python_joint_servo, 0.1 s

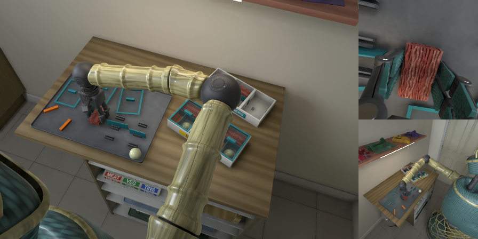R joints 104 15 75 101 -79 -76 -84, 659 137 28, -1 0 -100, 23 97 0, 54. Torso joints 591. Base. Camera 43 -258 954, 58 5 -82, 16 -99 5
arm.servo_j([1.807, 0.265, 1.301, 1.771, -1.373, -1.325, -1.459])
arm.gripper.move(0.054)
torso.move(0.591)
base.move(0.000, 0.000, 0.000)

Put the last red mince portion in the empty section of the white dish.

arm.servo_j([1.804, 0.264, 1.297, 1.771, -1.376, -1.320, -1.459])
